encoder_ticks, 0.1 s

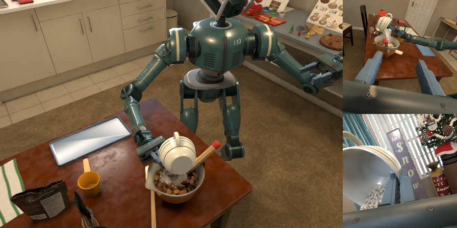R joints 37 47 -37 78 -141 -20 29, 673 -321 237, 88 33 34, 40 -89 -19, 4. L joints 39 45 10 105 -62 87 -31, 433 247 389, 25 -95 -17, -97 -25 0, 60. Torso joints 323. Base. Camera 1240 -327 922, -76 5 -65, 8 100 -1
2467,2583,1632,2939,448,1825,2381,4,2496,2559,2157,3237,1342,3038,1694,60,323,0,0,2048

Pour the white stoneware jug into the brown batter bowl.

2457,2560,1643,2911,438,1737,2361,0,2496,2559,2158,3238,1342,3038,1694,60,323,0,0,2048
